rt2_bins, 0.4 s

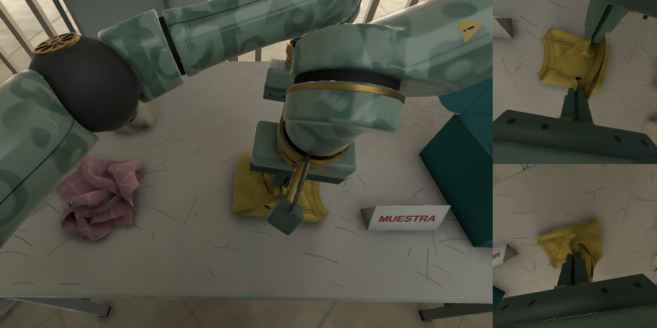R 415 -57 114, 28 6 -96, 12 99 10, 3. L 517 -75 111, -13 12 -98, 13 99 10, 4. Base. Head 0 52. Camera 212 0 412, 62 0 -79, 0 -100 0

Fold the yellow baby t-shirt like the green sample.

0 125 106 101 132 128 128 242 125 105 101 131 126 128 255 128 128 128 128 128
